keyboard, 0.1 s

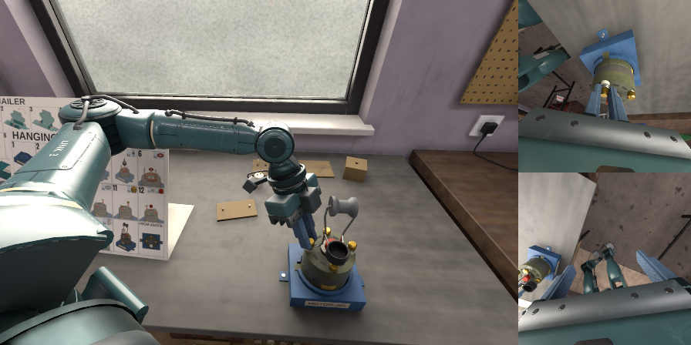R 396 245 37, 0 100 1, 57 0 -82, 110. L 97 385 283, 33 90 -27, 62 1 79, 14. Base. Camera 529, 0 61 79, 100 0 0

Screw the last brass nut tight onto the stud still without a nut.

L> e3 z10
